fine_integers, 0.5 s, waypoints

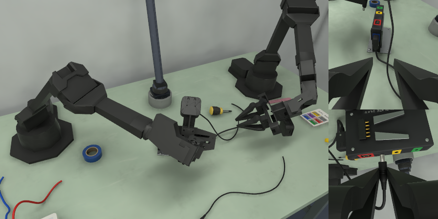R 320 -42 132, -78 34 -53, -43 -90 6, 9. L 340 145 123, -36 -77 -52, -91 41 2, 26. Camera 778 -288 646, -71 28 -64, 36 93 1
31951,-4200,13198,-25363,6257,14266,892,33953,14457,12319,12055,-18322,6446,2581

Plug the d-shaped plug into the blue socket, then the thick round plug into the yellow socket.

31272,-4334,13120,-24925,6087,14926,0,34016,14386,12292,12049,-18384,6425,2581
